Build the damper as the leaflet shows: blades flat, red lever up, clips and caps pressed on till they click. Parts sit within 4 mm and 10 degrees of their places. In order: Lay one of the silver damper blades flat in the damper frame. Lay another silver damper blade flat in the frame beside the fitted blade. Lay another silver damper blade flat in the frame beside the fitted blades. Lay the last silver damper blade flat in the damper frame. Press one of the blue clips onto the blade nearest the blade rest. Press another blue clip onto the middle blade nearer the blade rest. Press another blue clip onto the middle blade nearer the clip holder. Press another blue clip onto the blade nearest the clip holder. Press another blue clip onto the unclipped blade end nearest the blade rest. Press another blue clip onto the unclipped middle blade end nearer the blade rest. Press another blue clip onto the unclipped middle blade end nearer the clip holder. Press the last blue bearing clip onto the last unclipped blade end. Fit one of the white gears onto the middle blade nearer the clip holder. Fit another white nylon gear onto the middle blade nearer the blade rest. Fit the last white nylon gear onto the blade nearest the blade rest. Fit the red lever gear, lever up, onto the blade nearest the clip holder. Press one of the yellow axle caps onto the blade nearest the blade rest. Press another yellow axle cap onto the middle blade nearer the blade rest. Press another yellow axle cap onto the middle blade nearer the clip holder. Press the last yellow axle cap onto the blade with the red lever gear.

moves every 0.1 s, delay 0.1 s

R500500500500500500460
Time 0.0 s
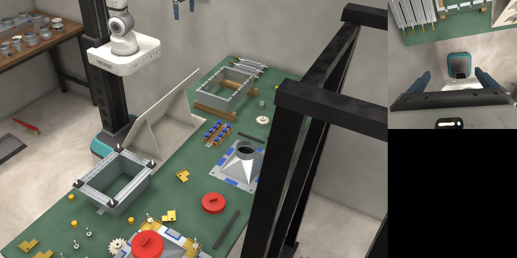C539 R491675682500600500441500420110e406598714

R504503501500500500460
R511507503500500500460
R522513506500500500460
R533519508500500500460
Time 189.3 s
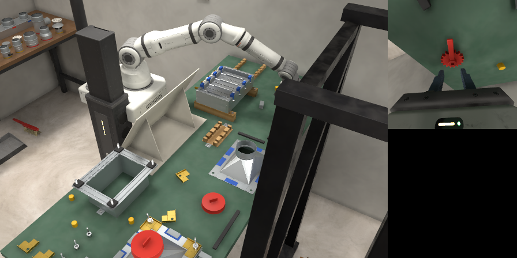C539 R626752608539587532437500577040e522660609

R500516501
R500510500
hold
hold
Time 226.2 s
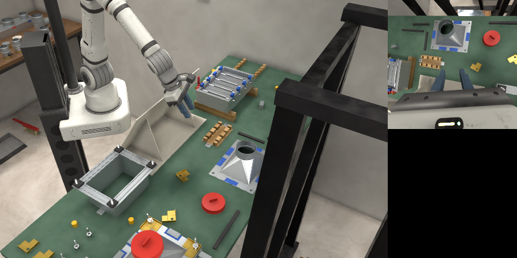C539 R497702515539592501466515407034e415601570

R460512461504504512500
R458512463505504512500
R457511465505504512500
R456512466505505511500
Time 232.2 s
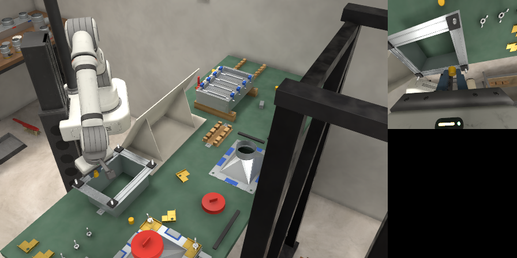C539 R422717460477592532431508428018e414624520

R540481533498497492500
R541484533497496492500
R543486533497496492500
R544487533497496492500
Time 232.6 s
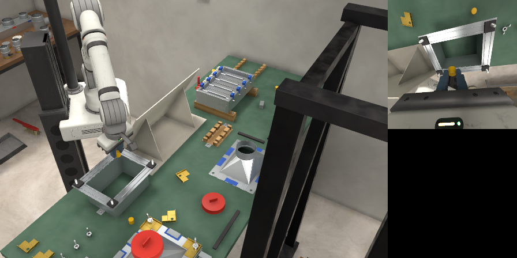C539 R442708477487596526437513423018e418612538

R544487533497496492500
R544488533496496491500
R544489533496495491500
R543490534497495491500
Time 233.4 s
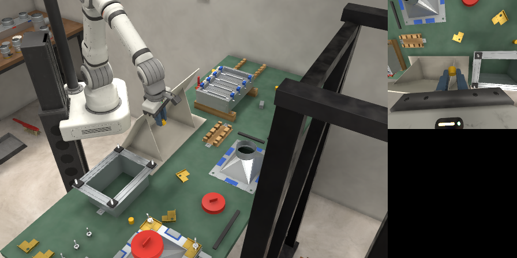C539 R478700507509598517452519414018e418603562

R541492539498496489500
R540492540499496489500
R538493541499496489500
R537494542499497489500
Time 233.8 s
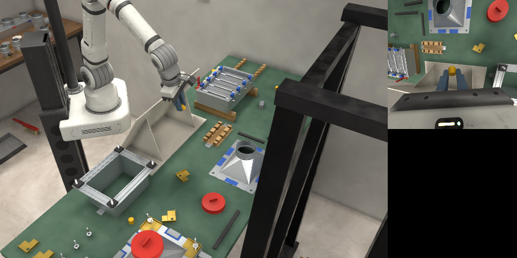C539 R495697525523596515461524411018e417601570

R535494545500497489500
R533494546500497489500
R532495547501497489500
R529496549501498489500
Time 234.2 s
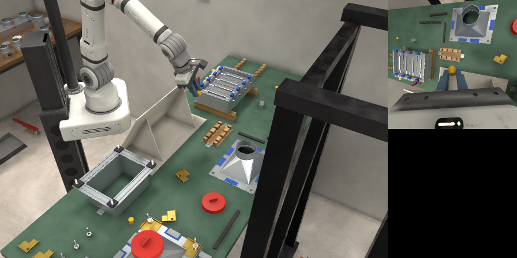C539 R509694545537591517469529410018e414600576

R527497550501499489500
R524498551502499490500
R522499552503499490500
R519501553503500491500
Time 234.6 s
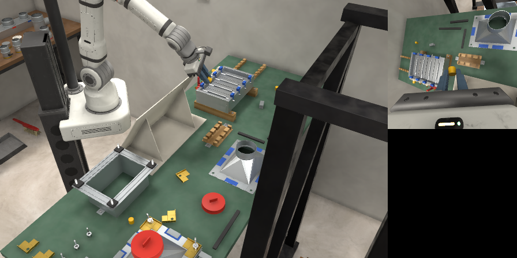C539 R519694567550584519475536410018e412599581

R515502554502500492500
R511505554502501492500
R508508554502502493500
R504512553502502494500
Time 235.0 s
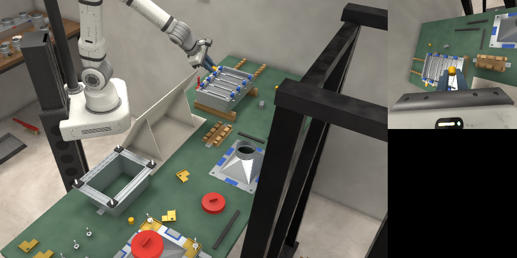C539 R523696590560578520477541411018e411599584

R501515553501502495500
R496519551500503497500
R492522549499503498500
R488525546497503499500
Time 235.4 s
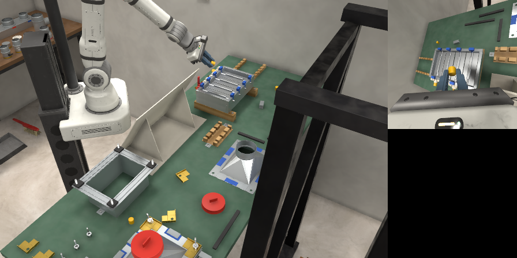C539 R522703610564575518476542412018e413599587

R485528543496504500500
R482531540494505500500
R480532538491505500500
R480533537489505499500
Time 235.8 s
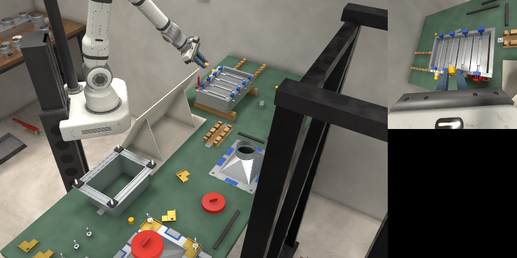C539 R515715628566575508471535411018e420601594

R480533536487506498500
R483530533485507497500
R486525530485508495500
R490520526485508494500
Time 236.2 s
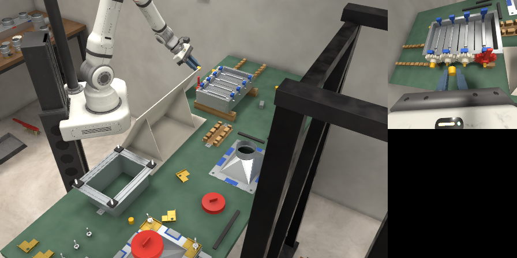C539 R507729642568572486463518409018e430607613

R493516523485509493500
R497513518486509492500
R501510513488509492500
R508507504491507493500
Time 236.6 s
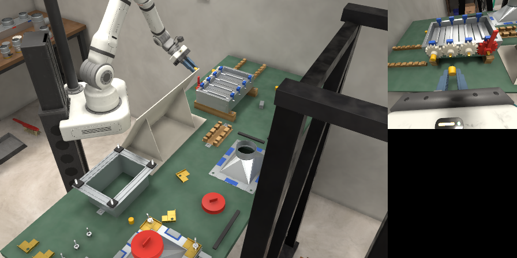C539 R504736652573556460450503413018e436622638

R515504497494505495500
R518502492496503498500
R516500490
R512500492
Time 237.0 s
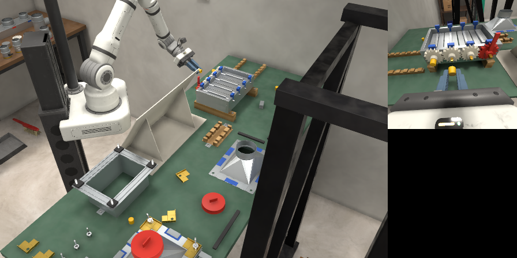C539 R510737650573550453446499416018e440626641

R507499495500500499500
R503500497
R501500499
hold
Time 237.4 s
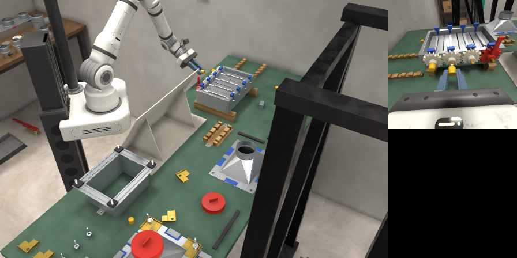C539 R513737648573550453446499416018e442627640

hold
hold
R503505498
R505510496
R507510495
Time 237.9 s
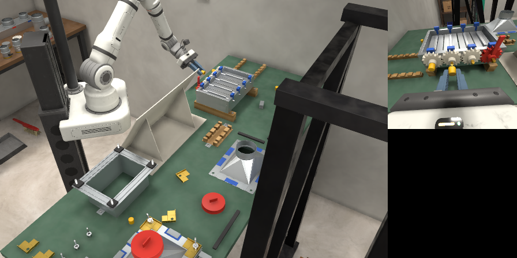C539 R514739647573550453446499416018e444628641

R507507495501500501500
R507503495
R508501495500500500500
R509500494
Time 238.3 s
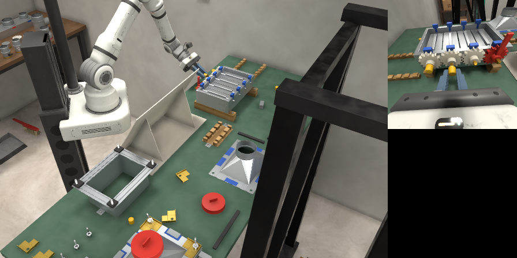C539 R517741645572551453446500416018e446629640

R510500493
R511499492
R510499493
R510500493
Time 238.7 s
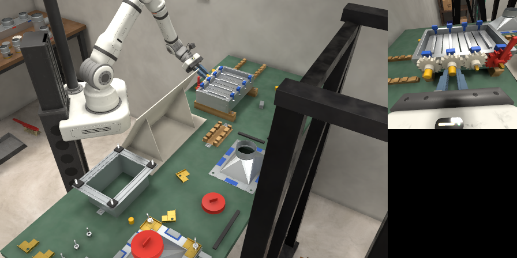C539 R520741644572551453446499416018e448629638

R510500493
hold
hold
R506500496
R503501498
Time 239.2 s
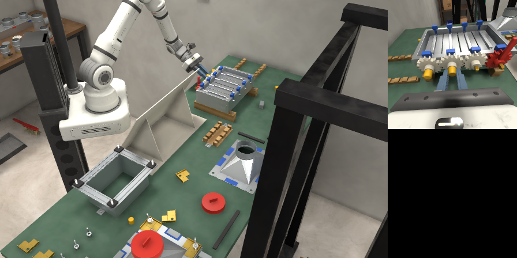C539 R520741643572551453446499416018e448629638

R500501500
R497500502
hold
hold
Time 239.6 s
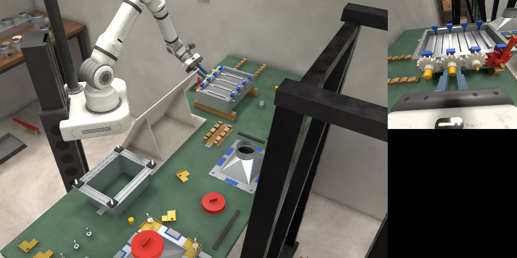C539 R520741644573550453446499416018e448629639

hold
R498500501500500500510
R498500501500500500508
hold
hold
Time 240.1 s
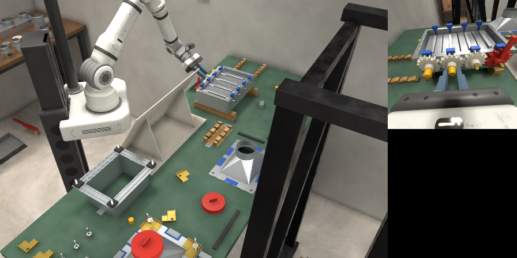C539 R519741644573550453446499416026e448629639

R500499500
hold
R497497502
R490493507
R481486512500500500508
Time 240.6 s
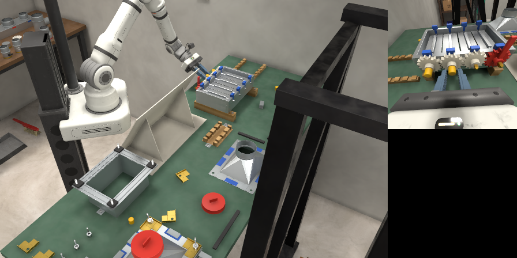C539 R518740645573550453446499416026e446628639

R471479517501499501500
R467473517502498502500
R469469511504496503500
R479468498506494504500
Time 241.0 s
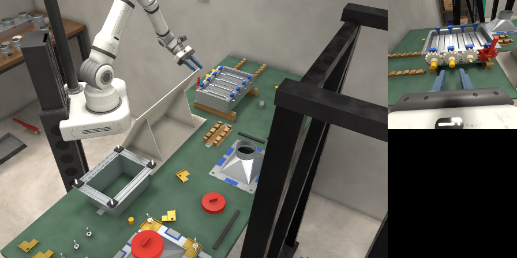C539 R506731651573553456448500415034e434619635

R492468482508492504500
R504470468509491504500
R513473459509492503500
R518476455508494502500
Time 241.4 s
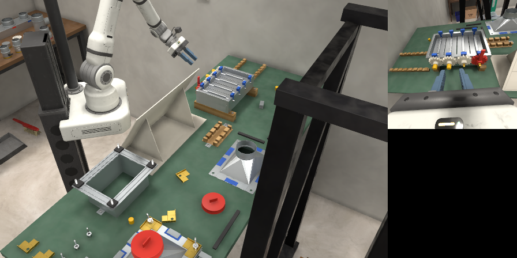C539 R503719644574560470457507410034e426608619

R521479454507496501500
R522480454506497499500
R523481453505498499500
R523482452504499499500
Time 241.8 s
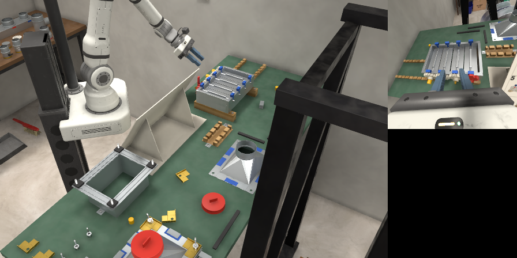C539 R513709622575564483464517408034e418601597

R523482451503500498500
R522483451502500498500
R521485450
R519487448
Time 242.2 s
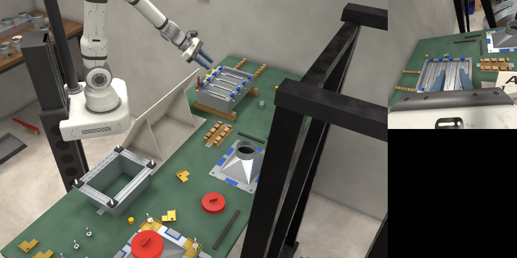C539 R522702604576564487466522409034e415600590

R517489447500500501500
R514491447500500502500
R512494446499499502500
R509498445499499503500
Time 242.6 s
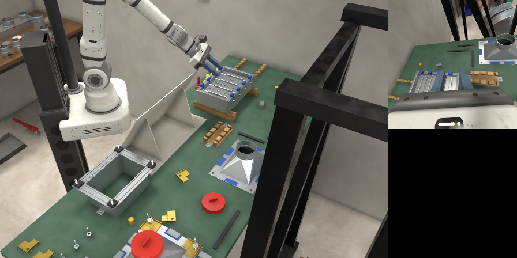C539 R531697579575565488466522409034e416600585

R506501443499499505500
R502504443499499506500
R498507444499498507500
R494511445499498509500
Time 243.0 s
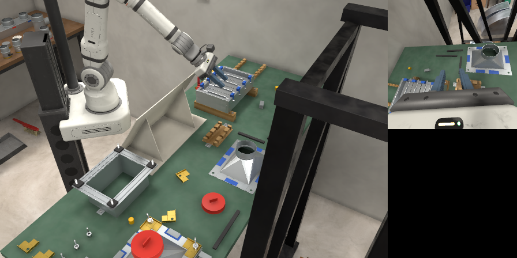C539 R534698555570571488467518407034e421601579

R490513445500499510500
R486515446500499510500
R482517448501499511500
R478519450501499512500
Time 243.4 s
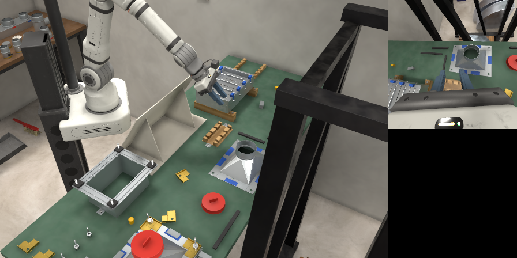C539 R529703531559580490467513406034e427603570

R475521452502499512500
R472522454503500512500
R470522456503501512500
R467522458503501513500
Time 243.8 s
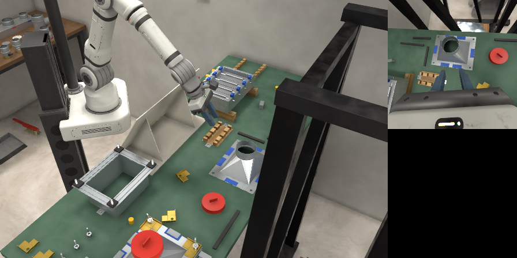C539 R520711513546589494467511406034e431606562

R464522460504501513500
R462523462505501513500
R460523464505502513500
R459523466505503513500
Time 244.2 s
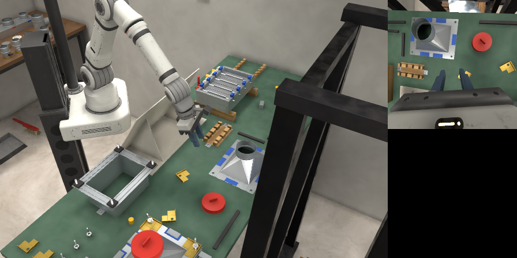C539 R505721495528596499464510407034e434612550

R458523467505503512500
R458522467506503512500
R458520466506503512500
R458519466505502512500
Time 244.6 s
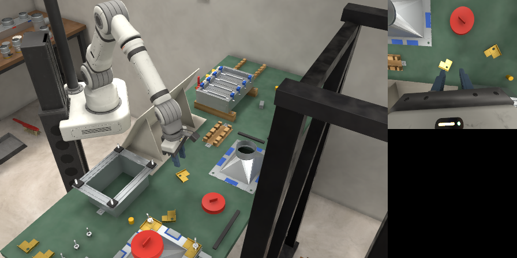C539 R485732478508599508457510410034e435621533

R458519466504502512500
R458518465504503512500
R459518463504503512500
R459517462503503512500
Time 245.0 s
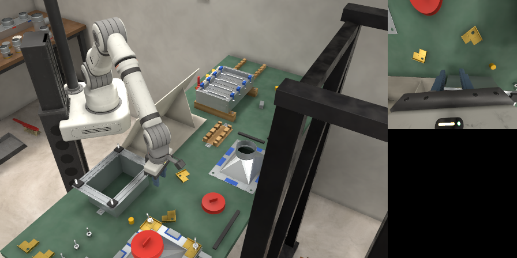C539 R468740463491599514452508413034e435631520

R460517462502503512500
R464516464502503511500
R469515467501503509500
R476513475500502507500
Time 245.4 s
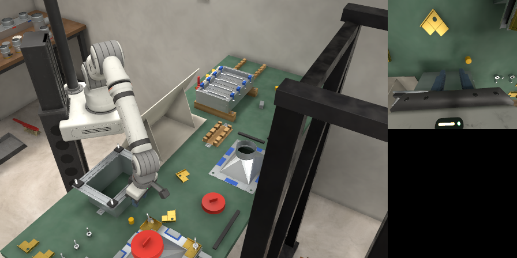C539 R453746448477596518448504415034e433642510

R486511486
R495510494499500502500
R499508498
R500506499
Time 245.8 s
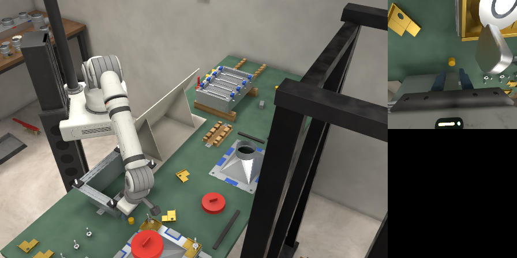C539 R446752441471594519446500416034e432650504

R500502500
hold
hold
hold
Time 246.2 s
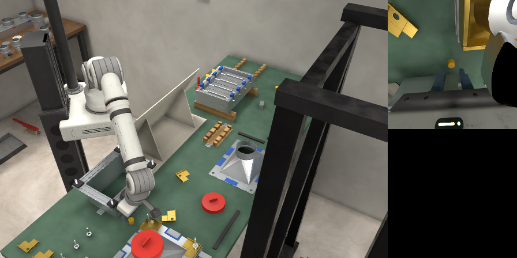C539 R446753441471594518446500416034e432650504

hold
R500507501
R501515501
R501518501
R501515501
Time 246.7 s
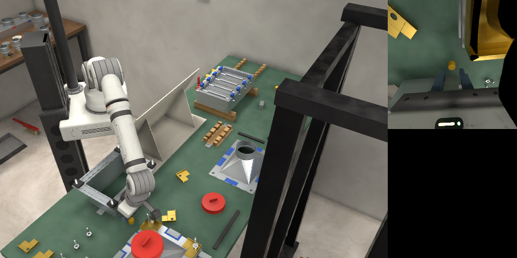C539 R446756441471594518446500416034e433652503

R500509501
hold
hold
R500499500500500500466
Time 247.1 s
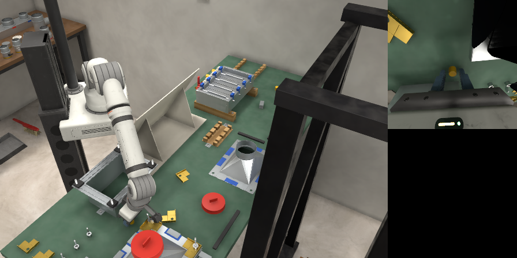C539 R447760441471594518446500416034e433654502

hold
hold
R500500500
hold
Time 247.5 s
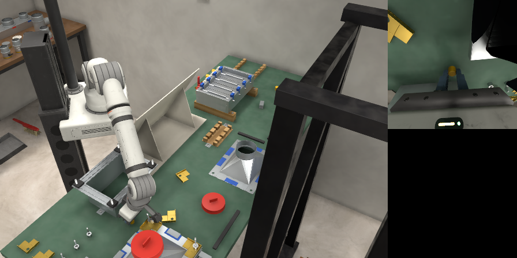C539 R447760441471594518446500416018e433654502

hold
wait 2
R500492500
R500483500
R500475500
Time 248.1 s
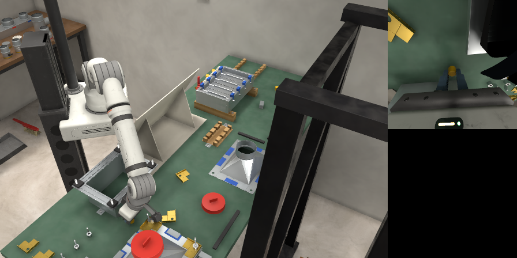C539 R447756441471594518446500416018e433652503

R500470500
R500467500
R500467500
R500467500
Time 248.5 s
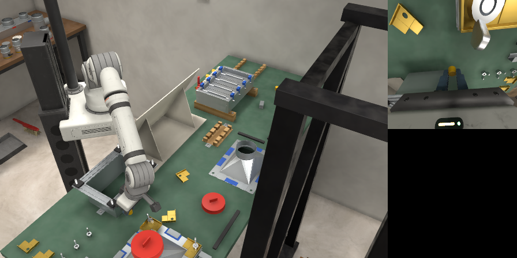C539 R447745441471594518446500416018e432647506

R500469500
R500474500
R500480500
R500482500
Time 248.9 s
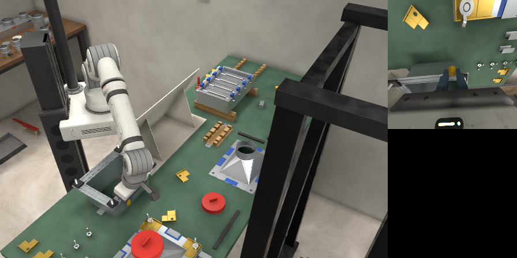C539 R447732441471594518446500416018e430640509

R501479502
R504470508500500498500
R508462516499499497500
R514462528498497495500
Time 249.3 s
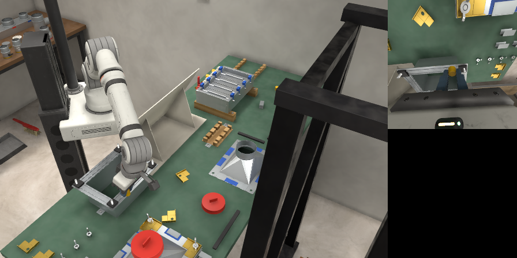C539 R448722443473594518446501416018e430637512

R520467536496496493500
R525474541495496492500
R528480543494496491500
R531486543493495490500
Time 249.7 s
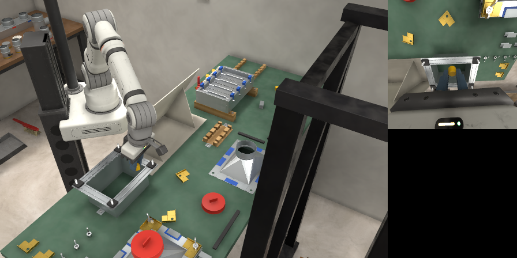C539 R457709459482598510452500412018e427621528

R533489543492495489500
R534491543492495488500
R535491542492494487500
R537492541491494487500
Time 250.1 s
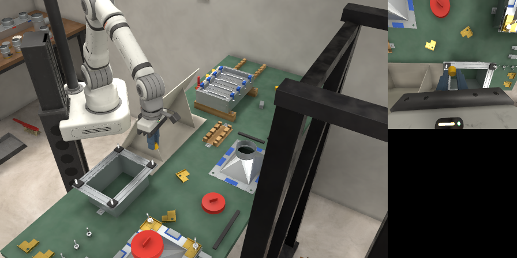C539 R472704480500600496459496409018e423607552

R538492541491494487500
R538491541492494487500
R537490541493494486500
R537490542493494486500
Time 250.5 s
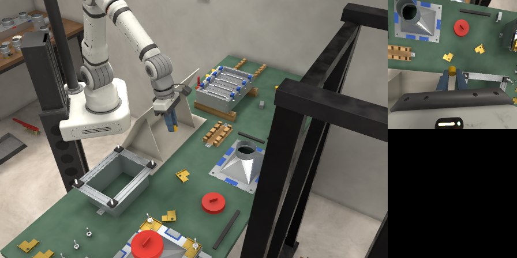C539 R488700498521597484466492406018e417602566

R536490543494494486500
R535490544495494486500
R534490545496494486500
R532490547497494486500
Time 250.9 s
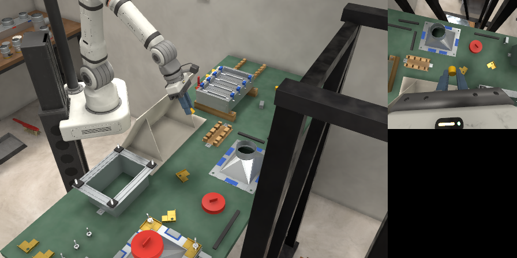C539 R503696518541589479473491404018e411599576

R530490549498495486500
R528491550499495487500
R526491551500495487500
R523492552501495487500
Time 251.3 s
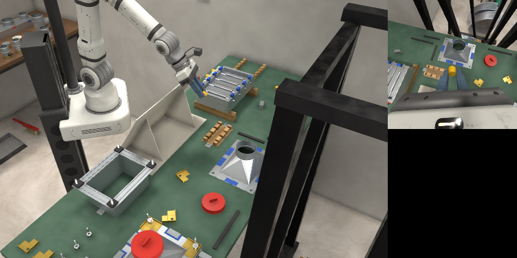C539 R514692539559578481478493403018e406598582

R520494554502495488500
R518495556503496489500
R516497557503496489500
R513499558504496490500
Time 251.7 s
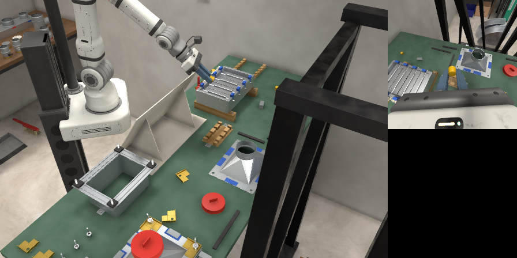C539 R521690562573567487483500401018e403598584

R510501559505497491500
R506504559505498492500
R503508559505498494500
R499512557506499495500
